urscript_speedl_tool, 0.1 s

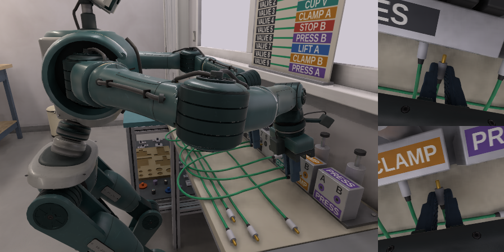R 262 327 538, 21 98 4, 22 0 -98, 12. L 217 328 734, 21 98 5, 22 0 -98, 12. Base. Camera 1184, 0 34 94, 100 0 0

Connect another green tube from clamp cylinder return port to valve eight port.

speedl(in_tool([0.011, 0.000, 0.004, 0.00, 0.00, 0.00]), a=5) # right
rq_move(255) # right
speedl(in_tool([0.015, -0.003, 0.000, 0.00, 0.00, 0.00]), a=5) # left
rq_move(255) # left
set_base([0.000, 0.000, 0.00])
